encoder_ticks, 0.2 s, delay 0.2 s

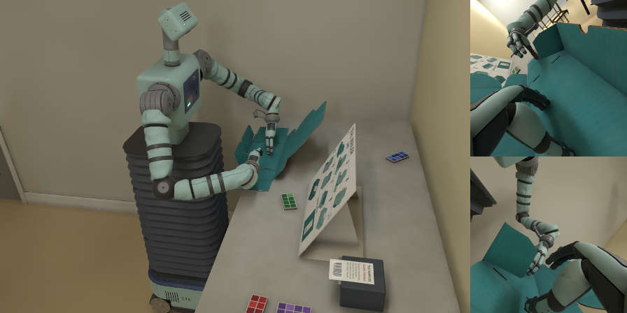R joints 11 37 -17 103 135 -73 -58, 372 -115 55, 6 71 -70, 7 70 71, 60, tips 13 3 104, 18 75 105, 4 75 105. L joints 36 43 -44 111 90 -75 -6, 390 83 14, 1 -1 -100, -14 99 -1, 74, tips 13 4 104, 18 -83 105, 4 -81 105. Torso joints 289. Base. Camera 686 -1552 922, -24 84 -49, 97 23 -7
2173,2466,1854,3217,3585,1222,1386,60,13,3,104,18,75,105,4,75,105,2460,2538,1544,3306,3078,1193,1978,74,13,4,104,18,-83,105,4,-81,105,289,0,0,2048

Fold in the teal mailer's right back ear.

2381,2459,1820,2905,3748,945,1258,59,13,3,104,18,74,105,3,75,105,2457,2535,1540,3299,3073,1193,1975,73,13,3,105,18,-82,105,4,-83,106,289,0,0,2048
